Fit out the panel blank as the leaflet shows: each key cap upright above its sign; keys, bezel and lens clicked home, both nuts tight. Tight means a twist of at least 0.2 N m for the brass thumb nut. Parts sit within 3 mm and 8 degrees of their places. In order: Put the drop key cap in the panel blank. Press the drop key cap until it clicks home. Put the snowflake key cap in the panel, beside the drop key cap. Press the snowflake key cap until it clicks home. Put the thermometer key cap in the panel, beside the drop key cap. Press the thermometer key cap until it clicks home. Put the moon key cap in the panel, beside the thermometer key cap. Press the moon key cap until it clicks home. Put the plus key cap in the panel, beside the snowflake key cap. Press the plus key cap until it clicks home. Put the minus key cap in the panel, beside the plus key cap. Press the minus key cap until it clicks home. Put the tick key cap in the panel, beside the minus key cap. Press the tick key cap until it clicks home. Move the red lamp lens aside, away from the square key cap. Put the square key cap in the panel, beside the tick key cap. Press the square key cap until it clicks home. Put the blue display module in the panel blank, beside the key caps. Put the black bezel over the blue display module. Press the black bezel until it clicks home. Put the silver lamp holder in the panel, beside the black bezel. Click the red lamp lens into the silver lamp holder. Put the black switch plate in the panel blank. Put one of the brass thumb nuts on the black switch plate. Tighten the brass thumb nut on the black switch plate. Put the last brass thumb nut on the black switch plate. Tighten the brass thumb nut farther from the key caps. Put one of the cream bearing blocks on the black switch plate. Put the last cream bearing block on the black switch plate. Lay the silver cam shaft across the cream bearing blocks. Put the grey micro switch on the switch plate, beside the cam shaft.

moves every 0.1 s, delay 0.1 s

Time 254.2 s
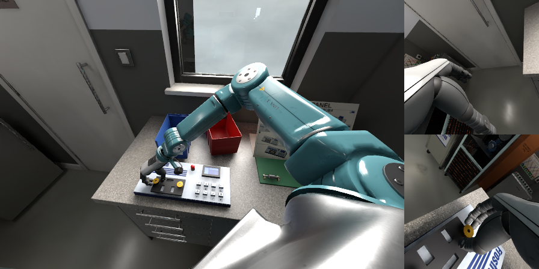C541 R453626324500600500401500483027t515525624i524567625m506568626e534536339 L377553260500600500558500419096t515512623i521394624m504394625e373547184 E463541

R499500499500480500500e510530502
R500501499500473500500e513545501
R501500500500466500500e505548497
R501500501500462500500e492539493
R500500501500455500500
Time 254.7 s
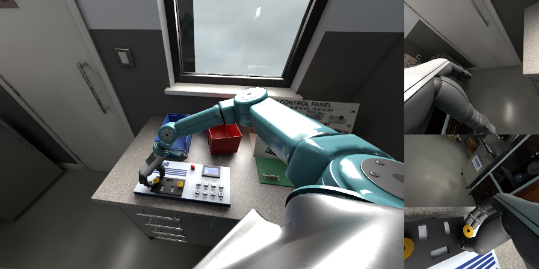C541 R452626324500600500425500434027t515525624i523567625m506568626e535555338 L377552259500600500558500419096t515512623i521394624m504394625e373547184 E463541

R500501500500446500500
R499500499501441500500
R499500499501440500500e438499474
R500500500501440500500
R500500500501442499500e444492465
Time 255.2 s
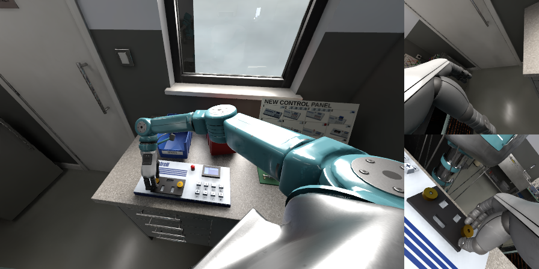C541 R452626324499600499519499402027t515525624i523567625m506568626e508559327 L377553260500600500558500419096t515512623i521394624m504394625e373547184 E463541

R500500500502461499500
hold
hold
hold
hold
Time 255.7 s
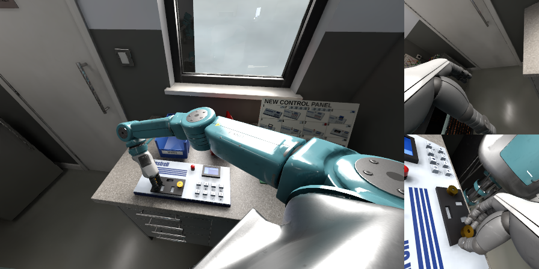C541 R452626324499600500550500414027t515525624i523567625m506568626e499557321 L377552259500600500558500419096t515512623i521394624m504394625e373547184 E463541

hold
hold
R499500500
hold
hold
hold
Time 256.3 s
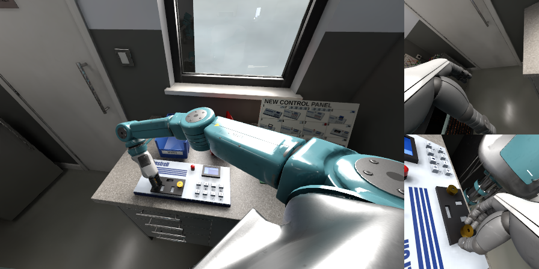C541 R452626324500600500550500414027t515525624i523567625m506568626e499557321 L377552260500600500558500419096t515512623i521394624m504394625e373547184 E463541

hold
R500500500500492500500t500505500i500497500m500494499
R500500500500486500500
R500500500500487500500i500496500m500495500
R500500500500495500500t500503500i500496500m500500501
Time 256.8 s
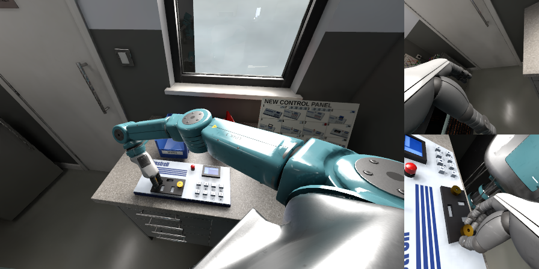C541 R452626324500600500562500422020t515529624i524565625m506563625e496557319 L377552260500600500558500419096t515512623i521394624m504394625e373547184 E463541

R500500501500515500500t500503499i500499500m500499499
R500500501500535500500t500507498i500499499m500497498
R501501500500549500500t501508498i499498499
R501500500500556500500t502508498i499497499m500496499
R501499500499560500500t502509498i499496499m499496499
